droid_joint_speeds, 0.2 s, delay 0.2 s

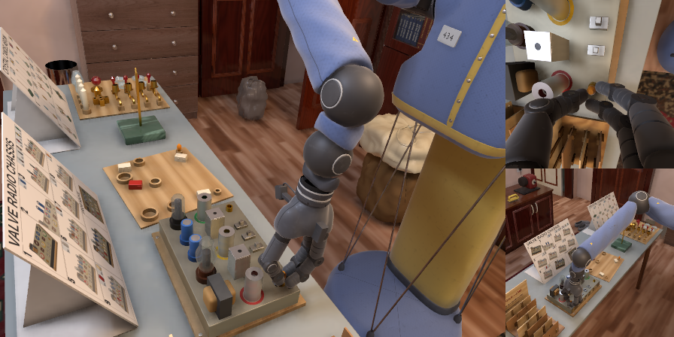R joints 103 -3 -115 87 -64 5 -1, 764 219 85, 15 0 -99, -99 -3 -15, 2, tips 0 -14 176, 15 18 179, -15 3 174. Torso joints 697. Base. Camera 1089 617 651, -42 -72 -55, -89 46 8

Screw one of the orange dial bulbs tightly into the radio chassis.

[0.01, 0.00, 0.01, 0.01, -0.01, 0.01, 0.00, 0.97, 0.000, 0.000, 0.000, 0.000, -0.008, -0.001, 0.000, 0.000, 0.000, 0.000, 0.000, 0.000, 0.00]
